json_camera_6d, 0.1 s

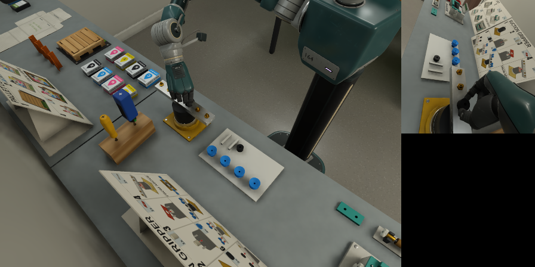R -43 -111 829, 6 57 82, 30 78 -56, 10, tips 16 29 124, 15 62 126, 7 45 63, -10 42 56, -22 42 51. Base. Camera 765, -6 -57 -82
{"arm": {"position": [-0.043, -0.111, 0.829], "rotation": [0.954, -0.275, 0.123, 0.295, 0.776, -0.557], "gripper": 0.010, "thumb": [0.016, 0.029, 0.124], "index": [0.015, 0.062, 0.126], "middle": [0.007, 0.045, 0.063], "ring": [-0.010, 0.042, 0.056], "little": [-0.022, 0.042, 0.051]}, "base": [0.000, 0.000, 0.000]}

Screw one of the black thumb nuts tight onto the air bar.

{"arm": {"position": [-0.043, -0.111, 0.828], "rotation": [0.951, -0.282, 0.127, 0.304, 0.774, -0.556], "gripper": 0.000, "thumb": [0.015, 0.042, 0.120], "index": [0.018, 0.046, 0.121], "middle": [0.007, 0.045, 0.063], "ring": [-0.011, 0.043, 0.056], "little": [-0.021, 0.042, 0.051]}, "base": [0.000, 0.000, 0.000]}
